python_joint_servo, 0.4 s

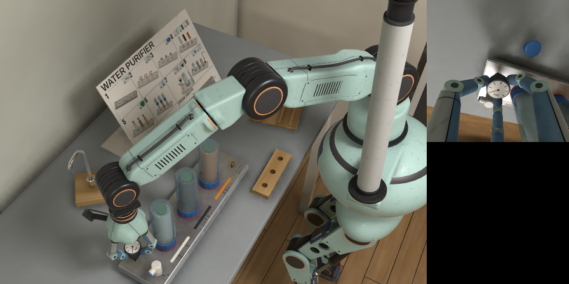R joints -58 64 49 -5 64 162, 352 579 88, 0 0 -100, -21 -98 0, 35, tips 0 -25 145, 23 13 146, -22 13 146. Torso joints 302. Base. Camera -135 1033 1189, 33 -57 -75, -87 -50 0
arm.servo_j([-1.005, 1.123, 0.848, -0.095, 1.120, 2.828])
arm.gripper.move(0.035)
arm.move_thumb(0.000, -0.025, 0.145)
arm.move_index(0.023, 0.013, 0.146)
arm.move_middle(-0.022, 0.013, 0.146)
torso.move(0.302)
base.move(0.000, 0.000, 0.000)

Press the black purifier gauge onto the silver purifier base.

arm.servo_j([-1.004, 1.135, 0.851, -0.096, 1.104, 2.829])
arm.gripper.move(0.020)
arm.move_thumb(0.000, -0.011, 0.140)
arm.move_index(0.003, 0.001, 0.136)
arm.move_middle(-0.002, 0.003, 0.136)
